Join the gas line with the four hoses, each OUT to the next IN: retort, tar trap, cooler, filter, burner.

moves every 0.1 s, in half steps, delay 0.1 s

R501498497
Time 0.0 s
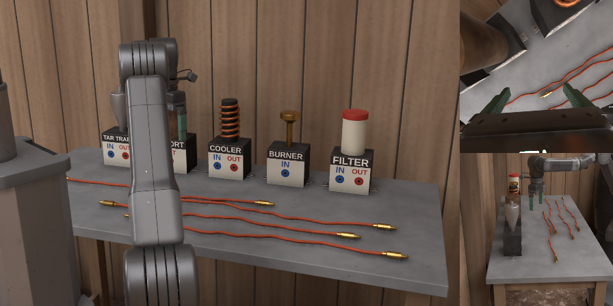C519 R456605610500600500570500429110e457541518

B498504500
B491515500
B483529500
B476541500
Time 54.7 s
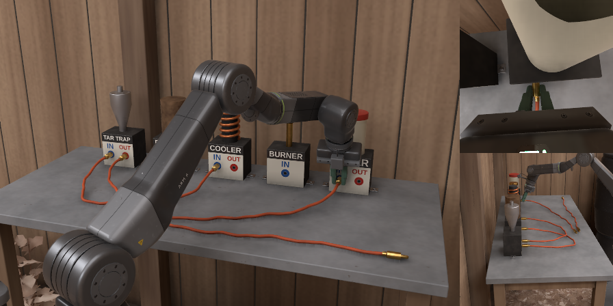C519 R574634589512592536595500468014e496550514

R497498499500500500516
R498498501
hold
R500498500
hold
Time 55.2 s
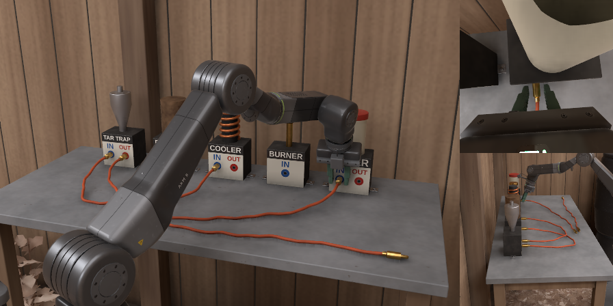C519 R574634589512592536595500468030e496550514

R499496498
R499492498
R497488493502504499500
R496482486502510499500
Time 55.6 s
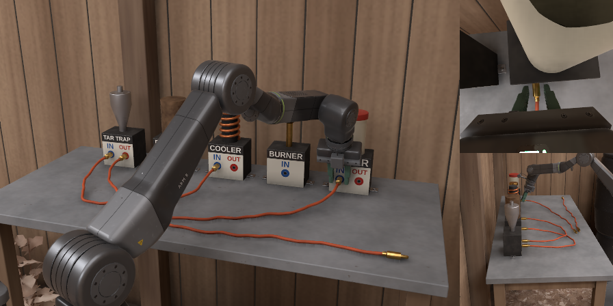C519 R574633589512592536595500468030e496550514

R496472471500518500500
R497466458500528500500
R499468444500534500500
R502474436500536500500
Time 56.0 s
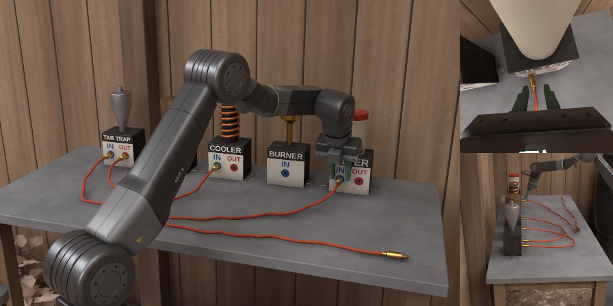C519 R574628583517592535590500456030e493544510

R508484429500536500500
R512494423500536500500
R512498418500536500500
R512500418500538500500
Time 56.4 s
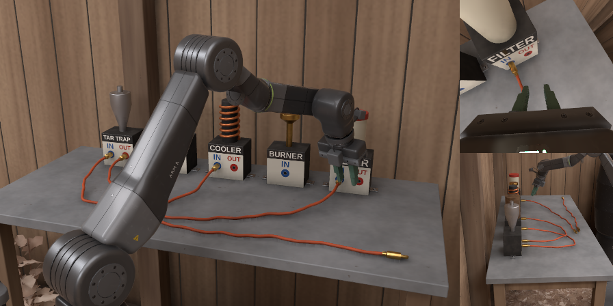C519 R576625566526592528572501431030e489536502

R512498418499538498500
R513500420499536498500
R512500418500536500500
R512498418498538501500
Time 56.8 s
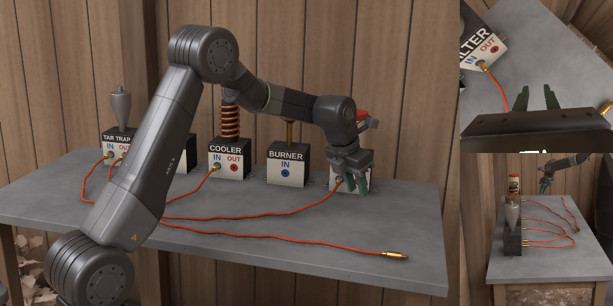C519 R579625549534592520551500414030e487531495

R510498419498538501500
R510498419500536500500
R512500418499536498500
R510500419499536498500
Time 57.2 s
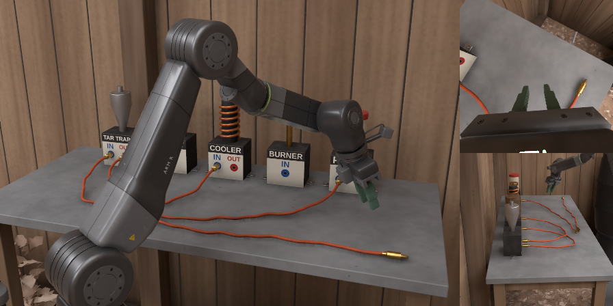C519 R581625531537592510525500403030e487527489

R510500419500538500500
R510500419500538500500
R509504422500536500500
R508508429500536500500
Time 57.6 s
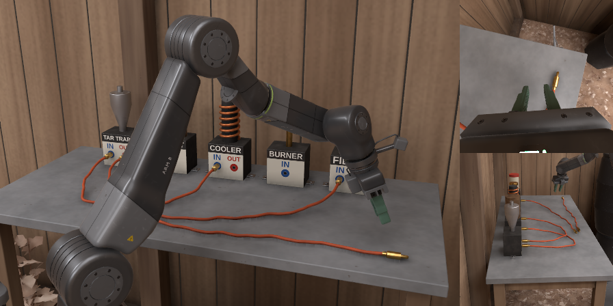C519 R584625516539592501501500400030e487526484

R509518441498536501500
R510528458497532499500
R507528477499522498500
R502520490500514500500
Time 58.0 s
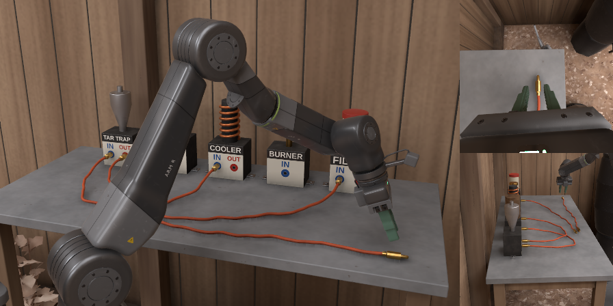C519 R586629504538592490476500403030e490527482

R500508496
hold
hold
hold
R498508501
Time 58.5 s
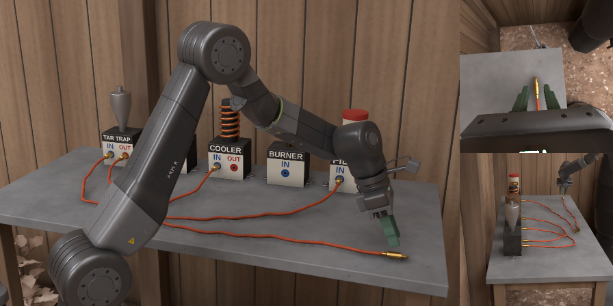C519 R587632502537592488469500405030e492528483

R496520502502502499500
R496534502
R498538501499502498500
R500532500
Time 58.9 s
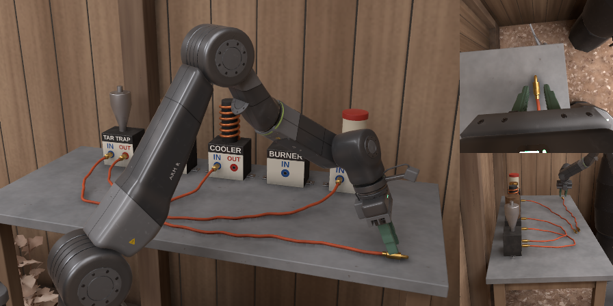C519 R586638503537592488468500405030e494530484

R498522501
R497510499
hold
R497500499
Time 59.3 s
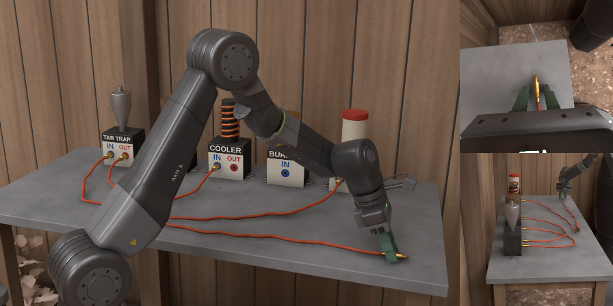C519 R587642503538592488468500405030e496532485

R497500499501500502470
hold
hold
hold
hold
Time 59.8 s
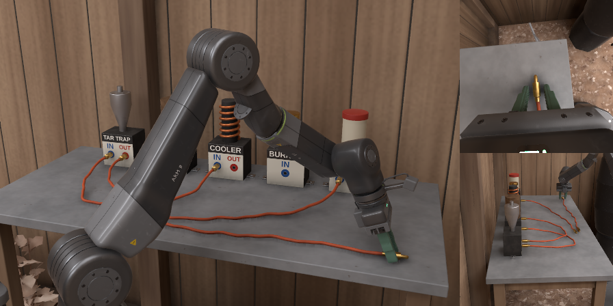C519 R587642503537592488468500405027e496532485

hold
hold
hold
R498484501
R499466503
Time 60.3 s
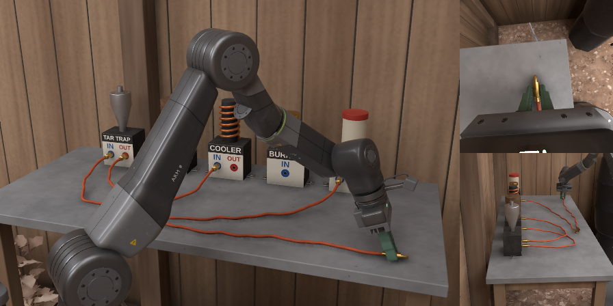C519 R586641503537592488468500405014e496532485

R500442509500496500500
R503430521500490500500
R507440545500480500500
R512460567500472500500
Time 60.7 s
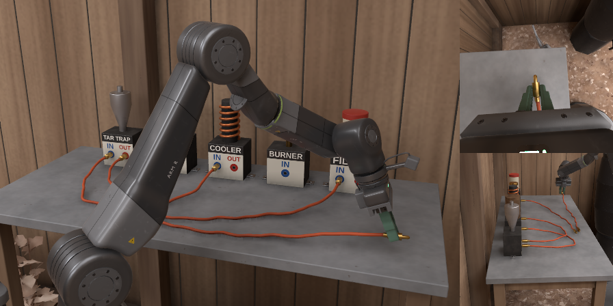C519 R587629506538592490473500404014e492528484

R515482579500466500500
R514494581502464499500
R511498580502462499500
R509498581500462500500
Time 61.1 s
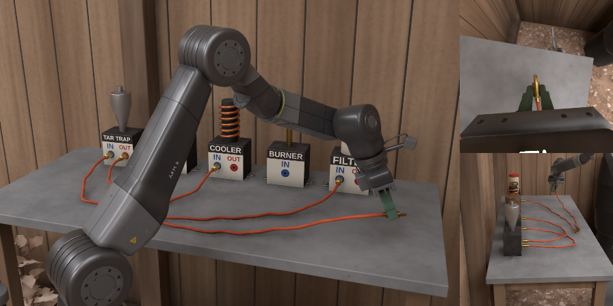C519 R590626523539592500498500400014e492530488

R507500580500464500500
R502500580502464499500
R498498580502462499500
R492498578500462500500
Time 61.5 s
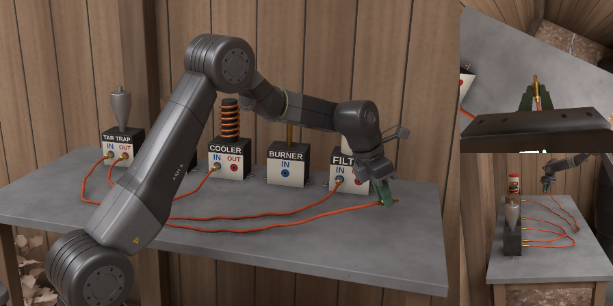C519 R592626540538592510526500403014e495535494

R485500576500464500500
R480500574500464500500
R472500571500464500500
R468500566502464499500
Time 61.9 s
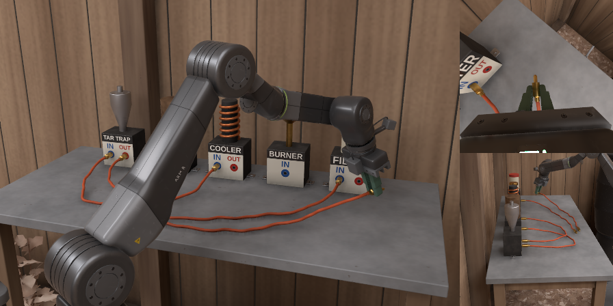C519 R589627555534592519548500412014e495539500

R473504558503464501500
R481508546501464502500
R490510537500464500500
R493512534500462500500
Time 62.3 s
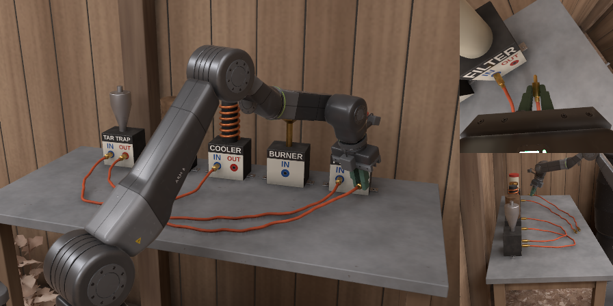C519 R584628568528592527570500428014e495541504

R496514530500462500500
R499512527500464500500
R501512523500466500500
R503512521500468500500
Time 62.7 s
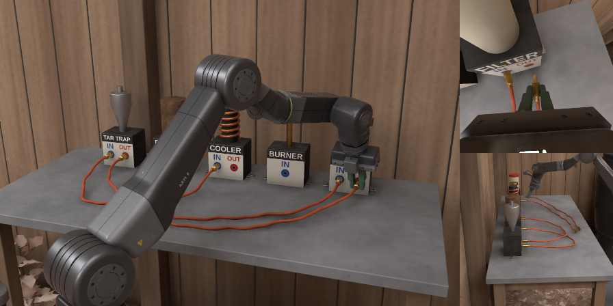C519 R583631576518592534588500453014e498546507

R502510514501474502500
R501504508500484500500
R499500503502492499500
hold
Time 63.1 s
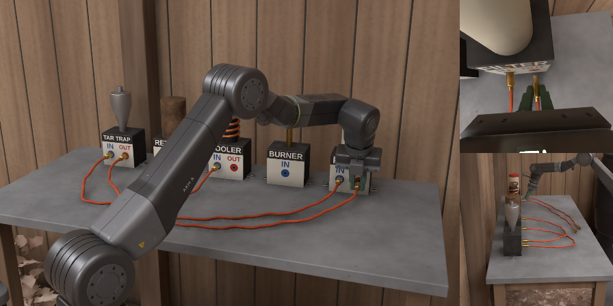C519 R584634579512592537595500468014e502551509

R499498498500500500500
hold
hold
R500496504
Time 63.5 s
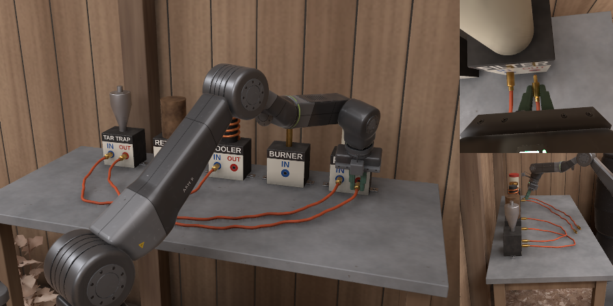C519 R584634579512592537595500468014e502551509

R502496510498500501500
R505496515
R508498518
R508498523501500497500
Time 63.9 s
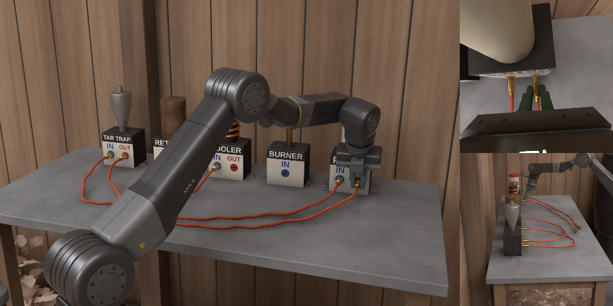C519 R585633581511593536595501468014e503553511

R508498529505500498500
R511498535507502497500
R512498538509502496500
R513498536
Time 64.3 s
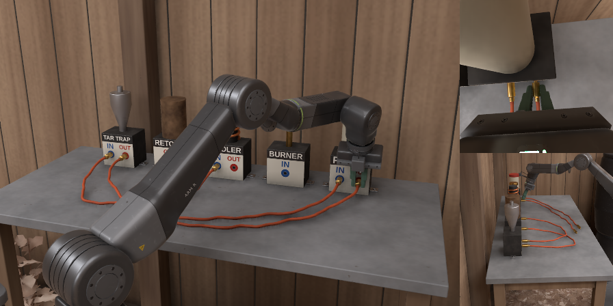C519 R586633584511592536595501468014e504557513

R509498525
R505498511505500496500
R501498497501500497500
R498498496499500498500
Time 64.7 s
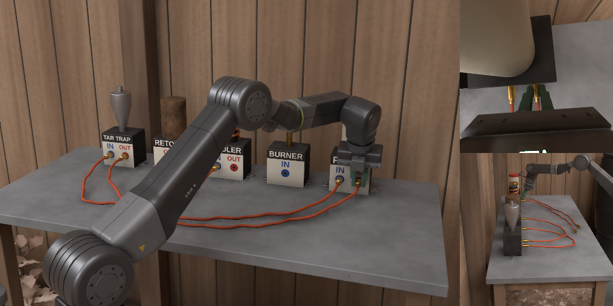C519 R586634585511593536595501468014e504558514

hold
R497498499
hold
R497498499500500500516
R498498501
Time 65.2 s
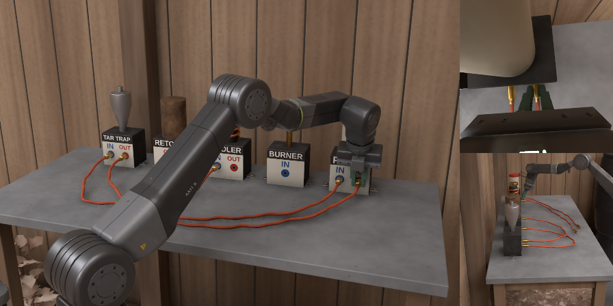C519 R586634585512593536595501468014e504557513

hold
R500498500
hold
R499496498
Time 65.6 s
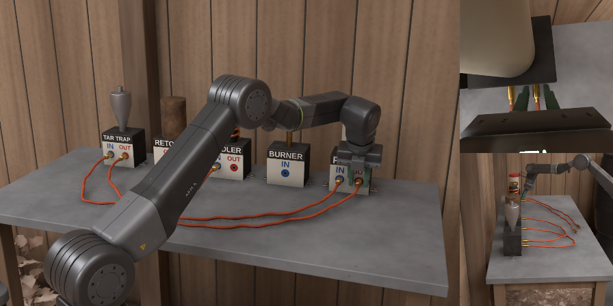C519 R586634585512593536595501468030e504557513

R497492497
R494484492499496498500
R489476485499490498500
R470464476502482499500
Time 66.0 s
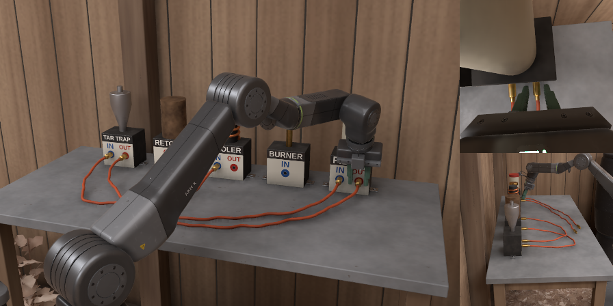C519 R586632584511593536595500470030e504556513

R447460469503474501500
R419466470500468500500
R398482477498466501500
R385494483500466500500
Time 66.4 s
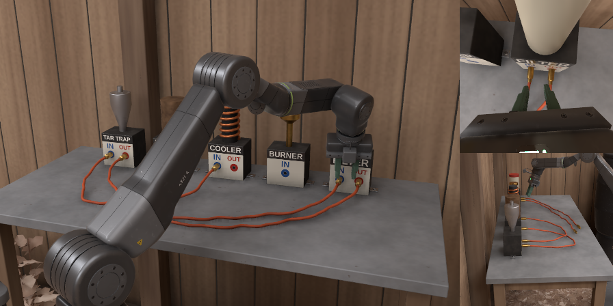C519 R573625578504592538599500489030e497545507

R384498485500466500500
R384498485500466500500
R383500486498466501500
R384500485498466501500
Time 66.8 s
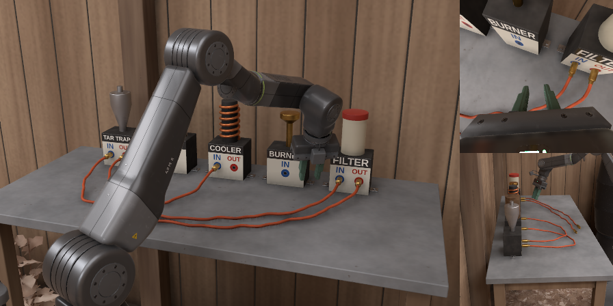C519 R548625575495592538599499514030e485533501

R384498485501466502500
R384498485501466502500
R385498483500466500500
R386498484498466501500
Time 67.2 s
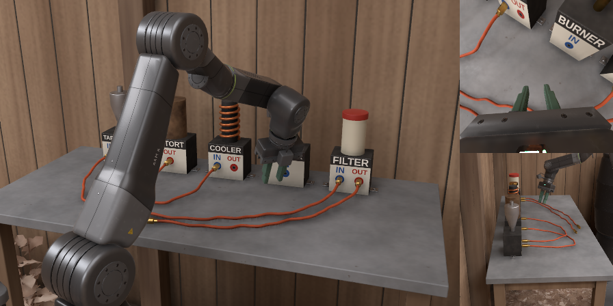C519 R523625572485592536592500539030e474525496

R386498484499466503500
R386500484501466502500
R385500482500466500500
R385498483500466500500
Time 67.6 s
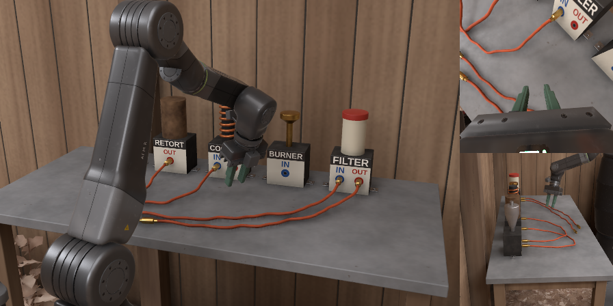C519 R499625569477592531580500560030e463519492

R385498483501466502500
R385498483501466502500
R387498482498466501500
R387498482498466501500
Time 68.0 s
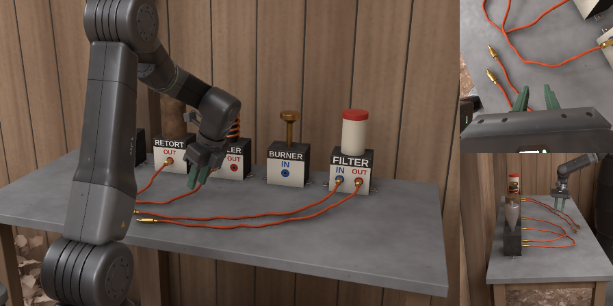C519 R474625565470592524562500579030e453516488

R387500482501466502500
R387500482501466502500
R390502483500466500500
R404516485500468500500
